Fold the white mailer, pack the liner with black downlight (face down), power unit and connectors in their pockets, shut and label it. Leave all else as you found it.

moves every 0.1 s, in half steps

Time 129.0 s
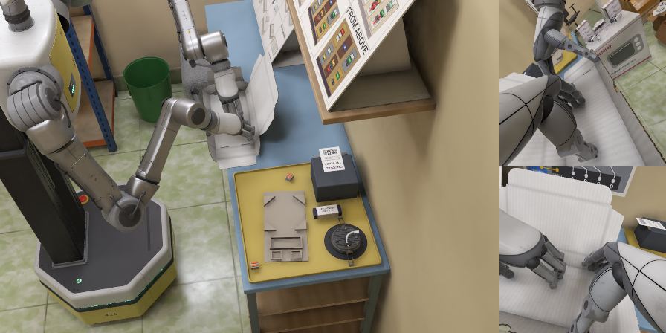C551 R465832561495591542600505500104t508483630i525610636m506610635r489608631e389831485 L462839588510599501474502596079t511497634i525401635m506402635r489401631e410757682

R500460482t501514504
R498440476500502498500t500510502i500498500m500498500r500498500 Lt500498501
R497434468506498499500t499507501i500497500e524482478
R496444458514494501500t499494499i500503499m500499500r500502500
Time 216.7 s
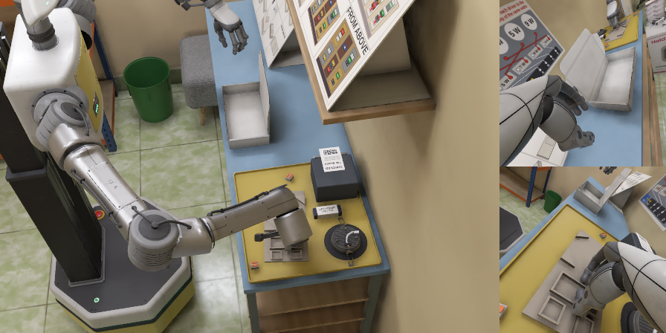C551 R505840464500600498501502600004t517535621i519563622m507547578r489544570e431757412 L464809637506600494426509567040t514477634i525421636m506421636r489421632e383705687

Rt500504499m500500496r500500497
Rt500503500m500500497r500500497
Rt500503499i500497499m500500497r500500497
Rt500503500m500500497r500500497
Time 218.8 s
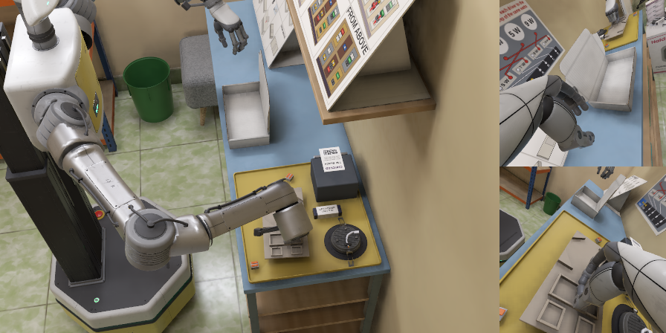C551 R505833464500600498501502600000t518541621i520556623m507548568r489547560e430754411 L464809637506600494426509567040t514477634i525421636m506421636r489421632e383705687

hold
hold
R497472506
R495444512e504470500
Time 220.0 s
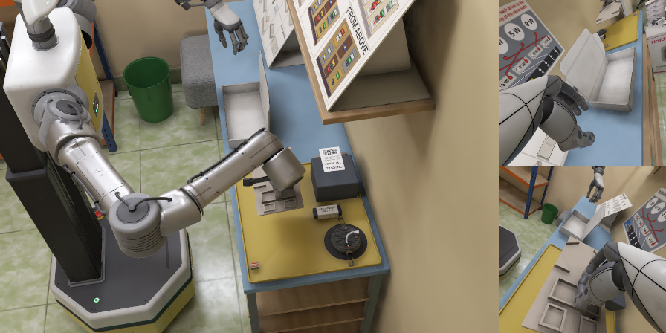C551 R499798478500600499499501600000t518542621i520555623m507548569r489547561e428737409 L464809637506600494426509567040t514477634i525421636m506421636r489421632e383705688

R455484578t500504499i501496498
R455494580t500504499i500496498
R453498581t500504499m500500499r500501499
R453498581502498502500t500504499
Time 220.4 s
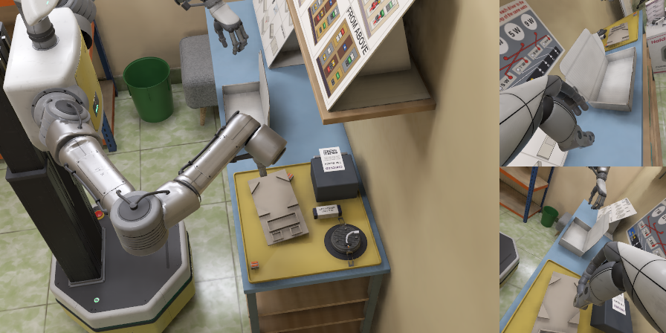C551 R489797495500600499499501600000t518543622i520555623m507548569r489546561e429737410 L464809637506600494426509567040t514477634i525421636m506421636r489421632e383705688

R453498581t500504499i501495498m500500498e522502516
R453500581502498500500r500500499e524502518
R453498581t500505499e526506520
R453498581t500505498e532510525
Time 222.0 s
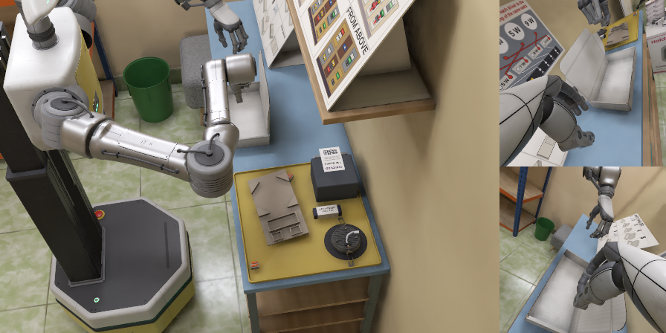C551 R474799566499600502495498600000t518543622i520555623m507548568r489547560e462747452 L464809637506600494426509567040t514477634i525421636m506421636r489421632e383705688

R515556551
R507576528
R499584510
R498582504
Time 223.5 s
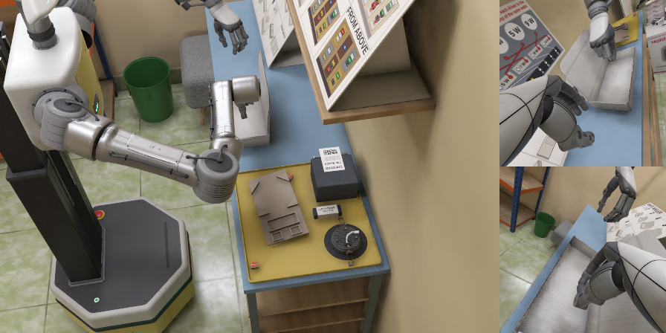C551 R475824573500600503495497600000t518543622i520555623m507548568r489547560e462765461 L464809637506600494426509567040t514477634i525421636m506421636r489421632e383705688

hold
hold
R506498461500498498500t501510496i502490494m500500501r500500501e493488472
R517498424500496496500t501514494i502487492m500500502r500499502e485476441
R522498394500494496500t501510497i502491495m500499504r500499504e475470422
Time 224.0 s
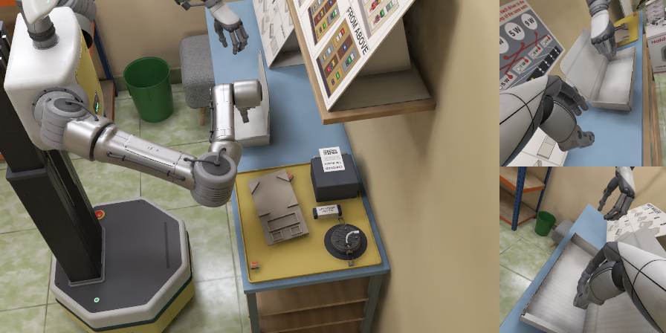C551 R477824566501600503493498600000t519544621i521554623m507548569r489546561e461763455 L464810638506600493426509567040t514477634i525421636m506421636r489421632e383705688

R525498379500494496500t500503499i500499498m500500506r500498507
R526496373500494496500t499496501i497506501m500501508r500497508
R528498373498492496500t500498501i497504501m500500507r500498507
R528498373498492496500t499496501i498505501m499499505
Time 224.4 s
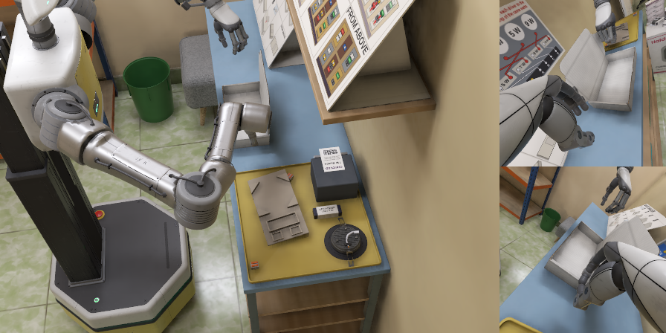C551 R484824541505600503489498599000t518542622i520559624m507548577r489543570e453757436 L464809637506600494426509567040t514477634i525421636m506421636r489421632e383705688

R529498373498492496500t500498500i499502500
R529498373498492496500t499496500i499504500e454472440
R529498373498492496500t500499500i499501500m500500501
R529498373496494496500t499497500i499503500
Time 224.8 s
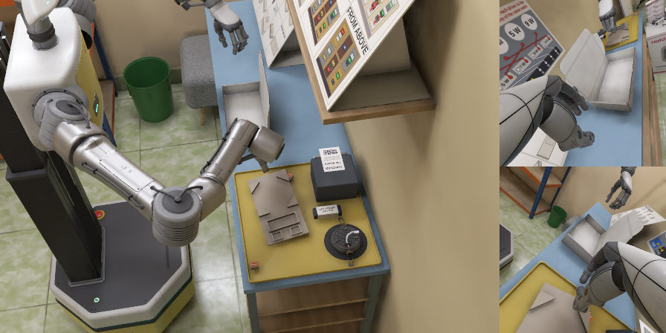C551 R491824515508600503483499599000t518539622i519562624m506547580r489543572e443751422 L464809637506600494426509567040t514477634i525421636m506421636r489421632e383705688

R529498373496494496500t500499500
R527498377498492496500t500498500i500503500
R525498383498492496500i500501500e472488474
R523498399498494496500t500498500i500502500
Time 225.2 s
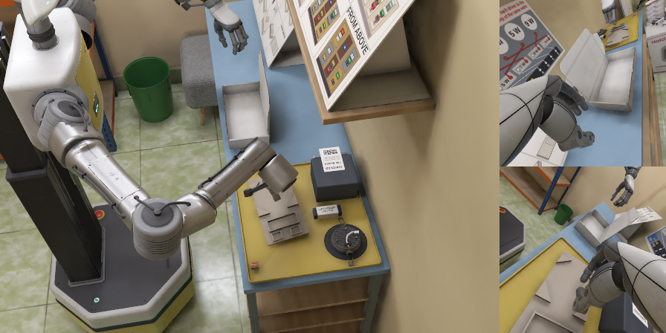C551 R498823490511599502478501598003t517537622i519565624m507547580r489543572e434749414 L464809637506600494426509567040t514477634i525421636m506421636r489421632e383705688

R517498420498496498500
R508498453
hold
hold
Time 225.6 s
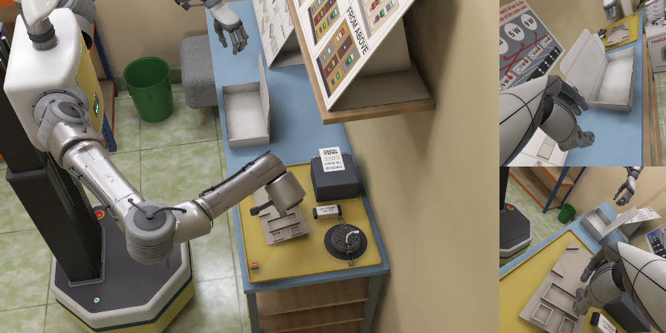C551 R501823479512599502476501597005t517536622i519566624m507547580r489543572e432748412 L464809637506600494426509567040t514477634i525421636m506421636r489421632e383705687

hold
hold
hold
R498498502
hold
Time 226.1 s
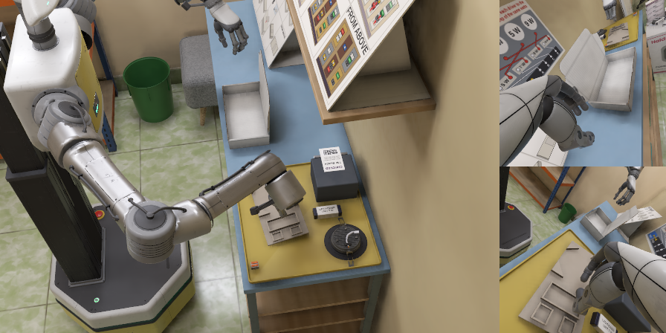C551 R501823479512599501476502597005t517536622i519566624m507547580r489543572e432748412 L464809637506600494426509567040t514477634i525421636m506421636r489421632e383705687

hold
hold
R500512500502500504500
R504526500503498512500
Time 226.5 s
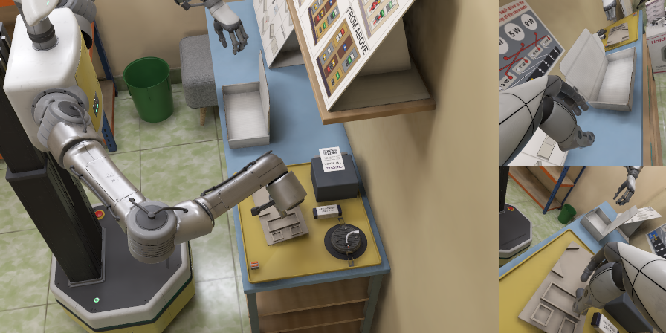C551 R501824479511599502476501597005t517536622i519566624m507547580r489543572e433749412 L464809637506600494426509567040t514477634i525421636m506421636r489421632e383705687

R508538499503498516500
R510544499504500518500
R504546500503500514500
R500540500e520528522
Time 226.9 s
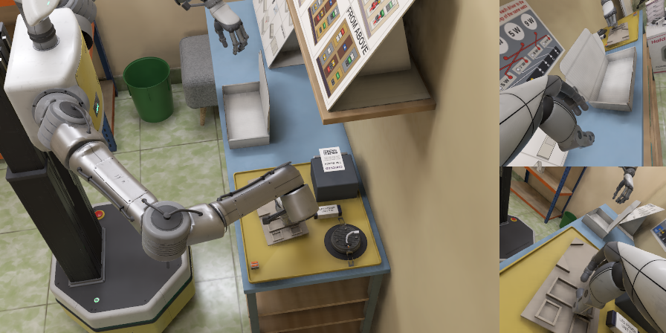C551 R502834479499600505476495597005t517536622i519566624m507547580r489543572e438756418 L465809637506600494426509567040t514477634i525421636m506421636r489421632e383705687

R498532500e513516515
R498524502500500500500
R498514500
hold
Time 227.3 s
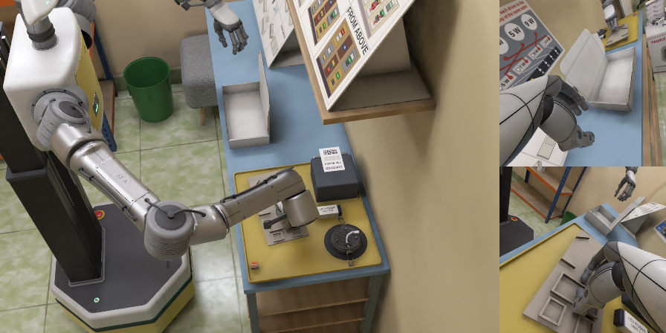C551 R502838480498600505475495597004t517536622i519565624m507547580r489543572e439759420 L464809637506600494426509567040t514477634i525421636m506421636r489421632e383705688

Rt500502500i499499500
Rt501505500i500495500
hold
Rt501505500
Rt501505500i500496501
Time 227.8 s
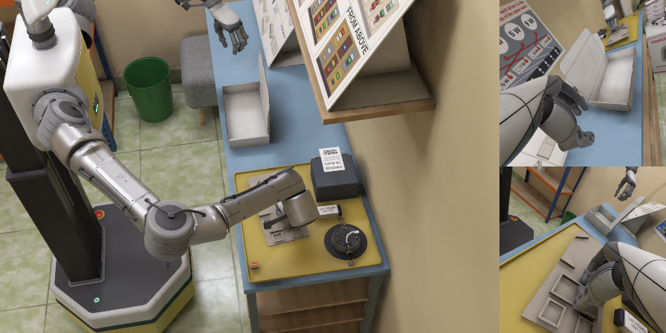C551 R502839480498600505475495597000t518541622i519561623m507547580r489543572e439759420 L464809637506600494426509567040t514477634i525421636m506421636r489421632e383705688

Rt501505500
Rt500499500i500496501
Rt500502499i500499500
Rt501505498i501498499m500500499r500501499
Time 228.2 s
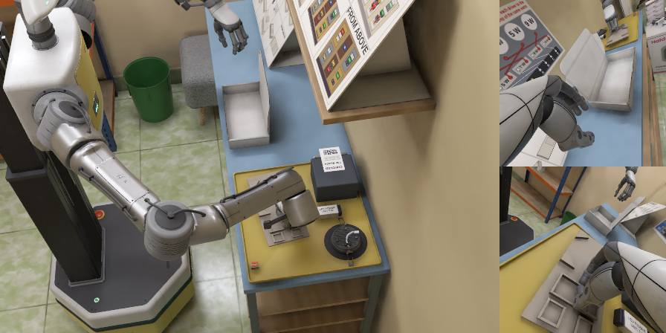C551 R502838480498600505475495597000t518541623i519558624m507547580r489543572e439759420 L464809637506600494426509567040t514477634i525421636m506421636r489421632e383705688

R498498500t501509497i501496498m500500496r500500497
R498494500t501508497r500500497
R498490500t501507498m500500497r500500497
R498488498i501495497m500500497r500500497
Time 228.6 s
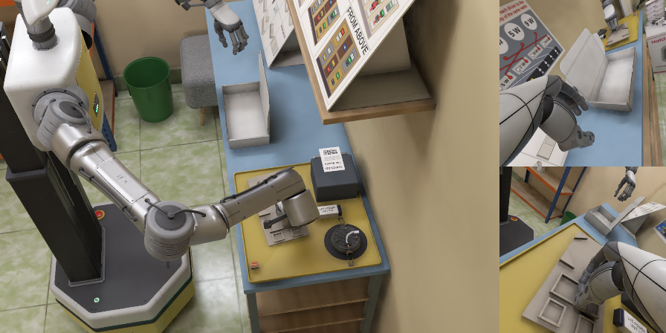C551 R502838480498600505476495597000t519544622i520559624m507547577r489543569e439758419 L464809637506600494426509567040t514477634i525421636m506421636r489421632e383705688

R498482498m500500497r500500497
R498474500
R498470500m500500497r500501497
R498474500
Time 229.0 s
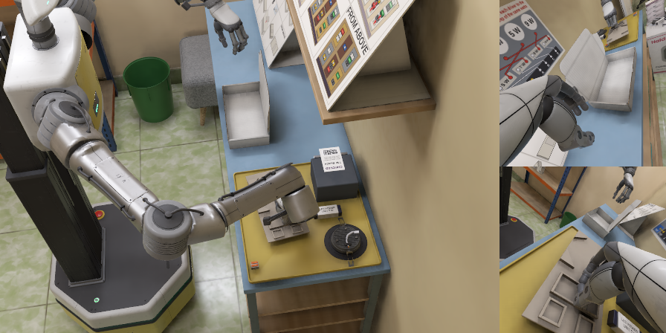C551 R502834479499600505476495597000t519544623i520559623m507547573r489543565e438756418 L464809637506600494426509567040t514477634i525421636m506421636r489421632e383705688

R498484500m500500497r500501497
R498492500m500500497r500501497
hold
Rm500501498r500501498
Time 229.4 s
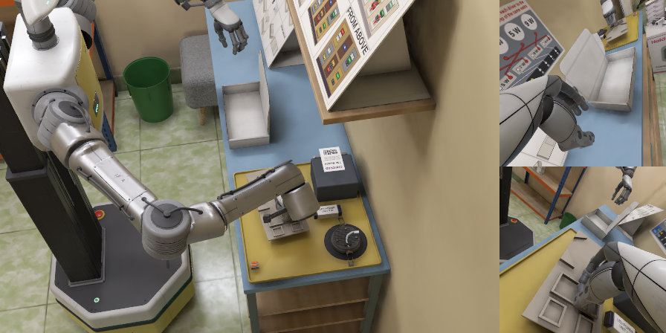C551 R502832479499600505476495597000t519544623i520559623m507547569r489545561e438755418 L464809637506600494426509567040t514477634i525421636m506421636r489421632e383705688

R496496500
R488484505500502500500
R479468512500506498500
R466456523500508498500
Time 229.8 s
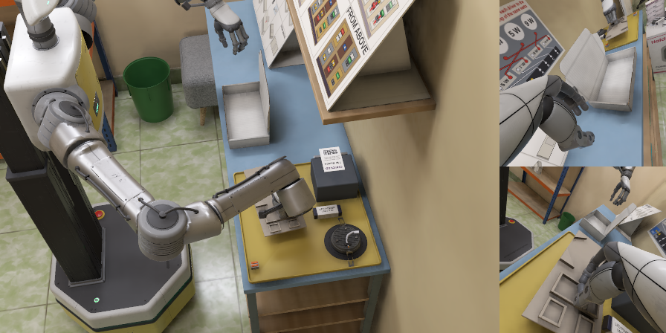C551 R500827481499600504478496597000t519544623i520559623m507548568r489546560e436753416 L464809637506600494426509567040t514477634i525421636m506421636r489421632e383705688

R453456538500510498500
R449468553498512498500e482470484
R446480563500512498500e491476493
R450488569500510498500e500484500
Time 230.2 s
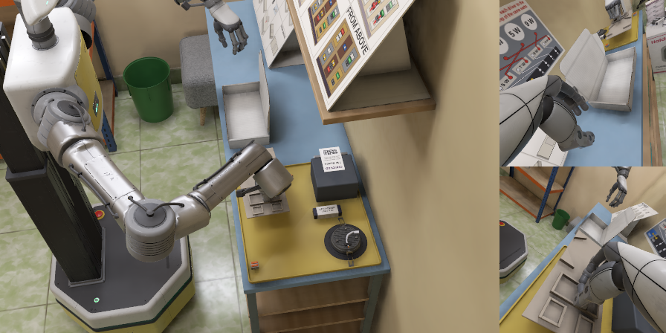C551 R490822490501600503485497599000t519544623i520559623m507548568r489546560e432747412 L464809637506600494426509567040t514477634i525421636m506421636r489421632e383705688

R452492571500510500500
R459492574500508500500
R465494578502506498500
R473496581
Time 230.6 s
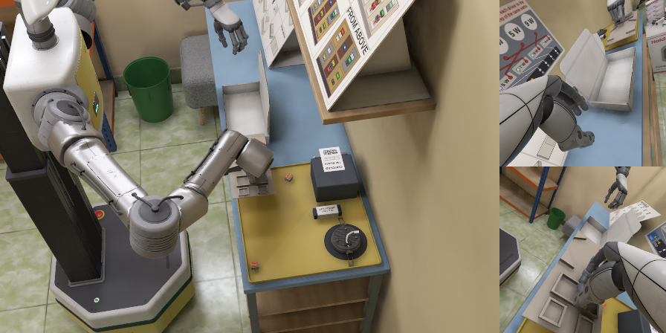C551 R481821508502600502491498600000t519544623i520559623m507548568r489546560e434746414 L464809637506600494426509567040t514477634i525421636m506421636r489421632e383705688

R482496584
R488498583500502500500e546516542
R490500585e546520546
R490498585e547524552
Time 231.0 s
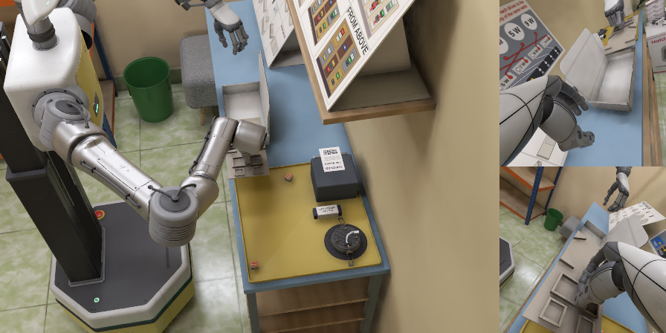C551 R478821526501600502492498600000t519544623i520559623m507548568r489546560e443749422 L464809637506600494426509567040t514477634i525421636m506421636r489421632e383705688

R490498583e545524554
R490500583e543520554
R492500583e542524558
R492500583
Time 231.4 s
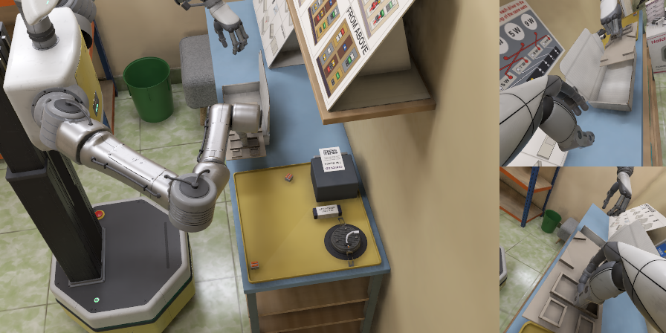C551 R476821543502600502492498600000t519544623i520559623m507548568r489546560e452754434 L464809637506600494426509567040t514477634i525421636m506421636r489421632e383705688

R494502583
R494504583
R495506581
R497508579
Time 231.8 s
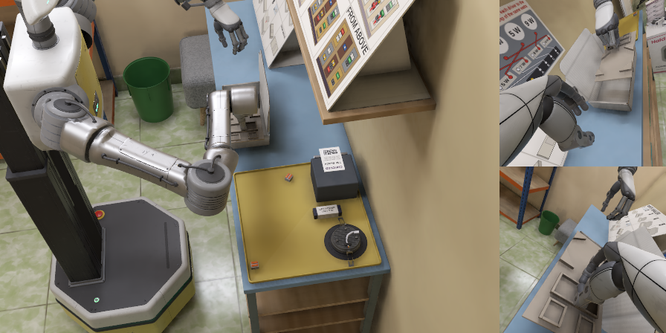C551 R475822561501600502492499600000t519544623i520558623m507548568r489546560e459759448 L464809637506600494426509567040t514477634i525421636m506421636r489421632e383705688

R499510572
R499508558
R500506542
R498502520
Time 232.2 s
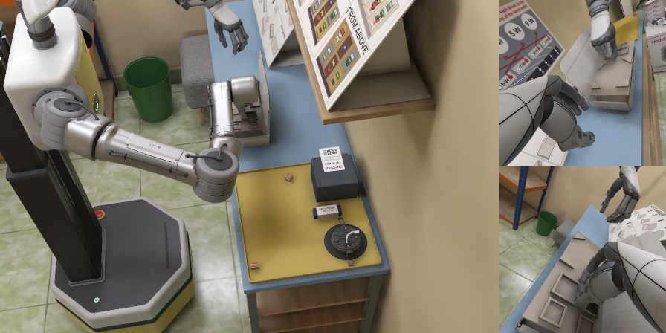C551 R475824572501600502492498600000t519544623i520558623m507548568r489546560e462763460 L464809637506600494426509567040t514477634i525421636m506421636r489421632e383705688

hold
hold
hold
hold
hold
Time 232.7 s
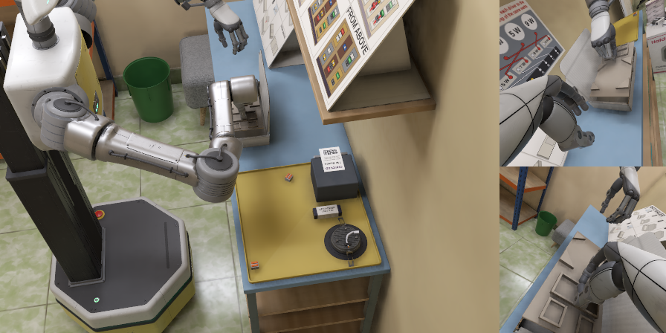C551 R475824573502600502492498600000t519544623i520558623m507548568r489546560e462764461 L464809637506600494426509567040t514477634i525421636m506421636r489421632e383705688

R500498498
R500498496
hold
hold
hold
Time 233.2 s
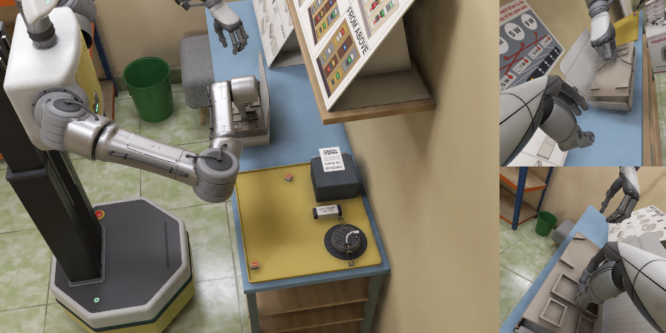C551 R475824573502600502492498600000t519544623i520558623m507548568r489546560e462764461 L464809637506600494426509567040t514477634i525421636m506421636r489421632e383705688

R502502498503500494500
R506508497505500488500
R506518497504500482500
R506524497506500481500
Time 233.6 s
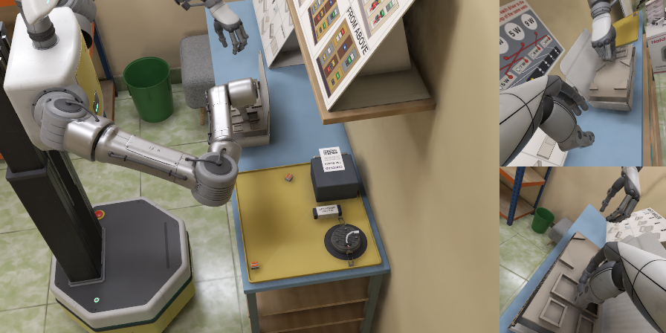C551 R476826573508600504492496600000t519544623i520558623m507548568r489546560e461767459 L464809637506600494426509567040t514477634i525421636m506421636r489421632e383705688

R502530498e492526497
R500534498502500498500
R498534500501500506500
R500534498499500510500
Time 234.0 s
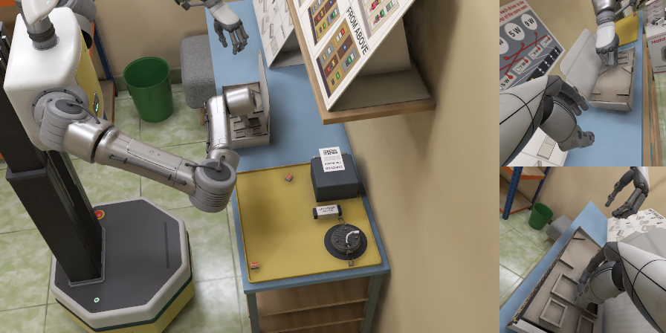C551 R477834573512599506492495600000t519544623i520558623m507548568r489546560e460772459 L464809637506600494426509567040t514477634i525421636m506421636r489421632e383705688

R500530498499500514500t502504498i500496498r500501500
R500524498499500514500t502504498m500500501r500500501
R500516498
R498508498500500504500
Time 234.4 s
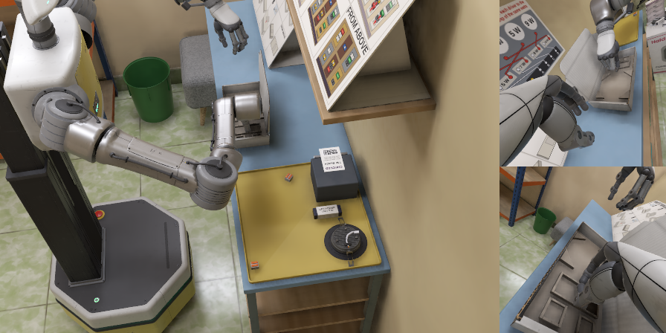C551 R477839573504600505492495600000t519544622i519558623m507548569r489546561e460772461 L464809637506600494426509567040t514477634i525421636m506421636r489421632e383705688

R498506498t502504498m500500502r500500502
R498504498
hold
hold
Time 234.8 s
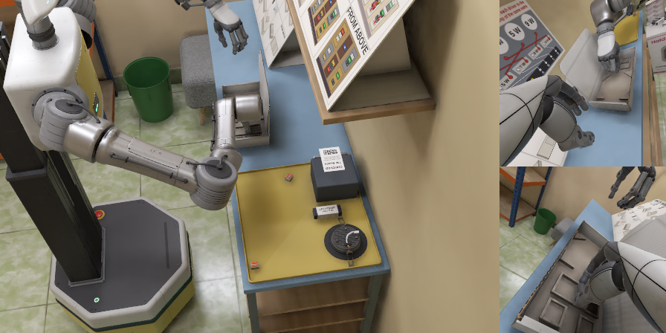C551 R477840573503600505492495600000t519544622i519559623m507548570r489546563e460773461 L464809637506600494426509567040t514477634i525421636m506421636r489421632e383705688

Rt501502499i500498499
Rt500500501i500499500
Rt500499500i500501500
hold
Rt500499500i500501500
Rt500498500i500502500
Rt499494500i499506500
Rt498491500i499506500m500500502r500498504
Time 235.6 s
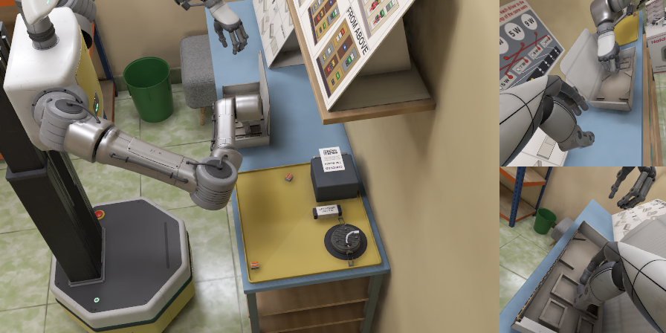C551 R477840573503600505492495600000t518540622i519564623m507548571r489546563e460773462 L464809637506600494426509567040t514477634i525421636m506421636r489421632e383705688

Rt498490500i499503500r500499505
Rt499492500i500501500m500498505r500499506
Rm500498505r500499505
Rm500500503
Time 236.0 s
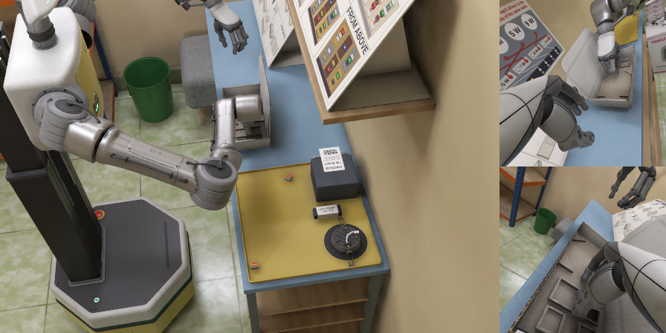C551 R477840573503600505492495600007t517532622i519566623m507546576r489544570e460773462 L464809637506600494426509567040t514477634i525421636m506421636r489421632e383705688

R500480496m500500502
R500446496t500500501m500500502
R505412489500504500500t500499500i500502500
R512394475500508500500t500501500m500500502
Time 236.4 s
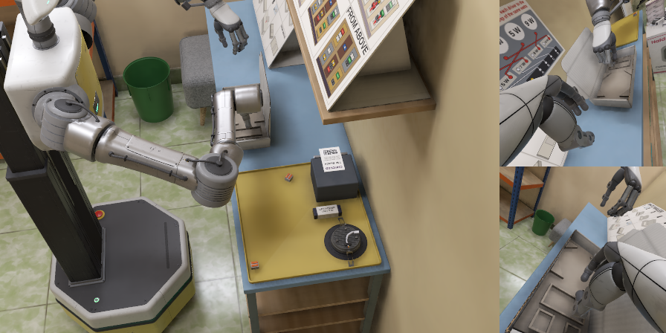C551 R478828571503600505494495600009t517531622i519567623m507546578r489543571e461767460 L464809637506600493426509567040t514477634i525421636m506421636r489421632e383705688

R515394446500514500500t500498500i499505500m500501502
R508412417498518502500t500497500i499505500e481434425
R496442394498522502500m500501501e463450407
R481472381498522502500t499495500i499505500
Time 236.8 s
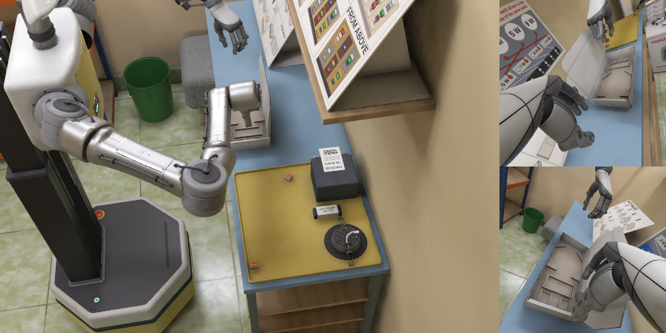C551 R480813557503600504506495600014t516529622i518572624m507547580r489543571e458755444 L464809637506600493426509567040t514477634i525421636m506421636r489421632e383705688

R482492373498522502500t500497500i500503500
R502500371498522504500t499495500i499505500
R533502376498522504500t500498500i500502500
R558502384498522502500t499495500i499505500
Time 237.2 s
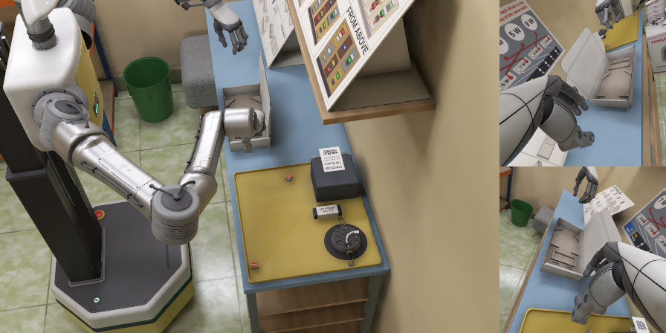C551 R482812531502600504522496597022t515525622i517577624m507547580r489543571e444750423 L464809637506600494426509567040t514477634i525421636m506421636r489421632e383705688

R573500393498522502500t500498500i500502500
R581498398498522502500t499495500i499505500e476472476
R583498402498522500500t500498500i500502500e485476485
R586498404498522500500t499495502i500504502
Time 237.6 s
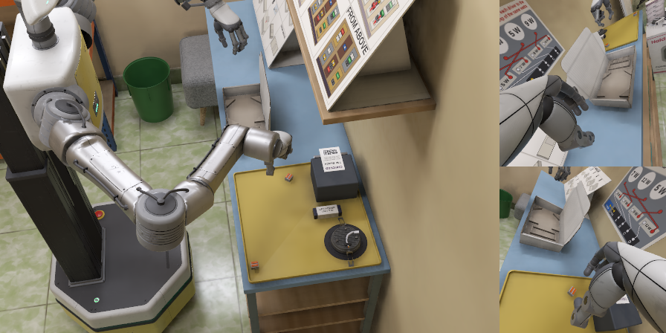C551 R501812507502600503539497592028t515520622i517582624m507547580r489543571e437744416 L464809637506600494426509567040t514477634i525421636m506421636r489421632e383705688

R586498404498520500500t500498501i500502501
R585498402498520500500t499495503i500504503
R585500402498522500500
R583500402496522500500t499494506i500506506
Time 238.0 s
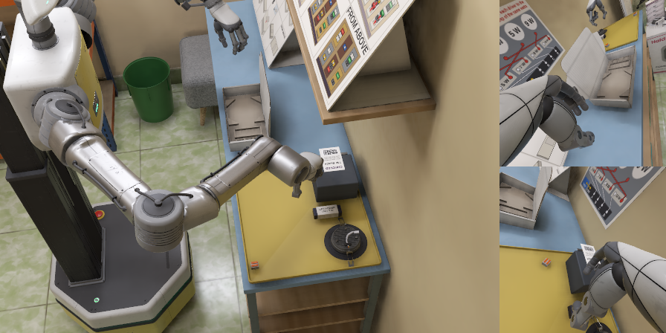C551 R520812487501600502553498585036t514515626i516587627m507547580r489543571e437744416 L464809637506600494426509567040t514477634i525421636m506421636r489421632e383705688

R584498404496520500500t500498502i500502502
R584498404498520500500t499492504i500504504
R584502406498520500500t500498501i500501501e531514531
R578512410496520500500t499495504i500504504e540518541
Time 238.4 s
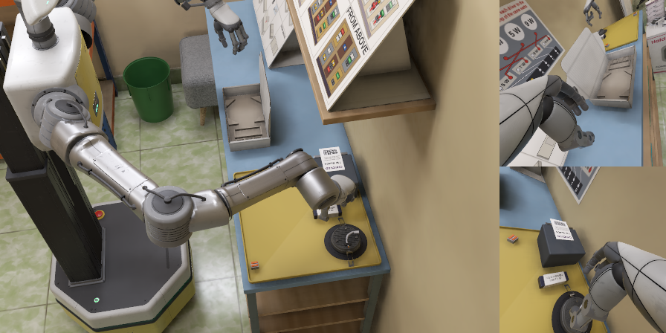C551 R536812470499600502563499578044t512509630i516591632m507547580r489543571e441746420 L464809637506600494426509567040t514477634i525421636m506421636r489421632e383705688

R562526428496516498500t500501501i500501501e536526539
R538546452t499497503i500504503e527536534
R516544476t499495502i500506502e518530524
R503524492t499492502i500509502
